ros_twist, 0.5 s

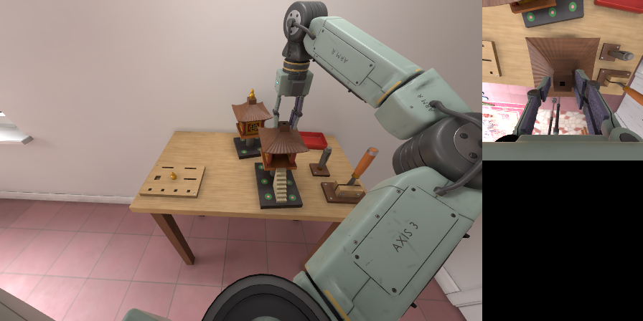R 733 53 267, 0 0 -100, 38 -93 0, 43. Base. Camera 235 27 547, 69 24 -68, 33 -94 0

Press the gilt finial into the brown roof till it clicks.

twist: {linear: {x: -0.050, y: 0.121, z: 0.025}, angular: {x: 0.01, y: 0.00, z: -0.02}}
gripper: {position: 0.028}
cmd_vel: {linear: {x: 0.000, y: 0.000}, angular: {z: 0.000}}
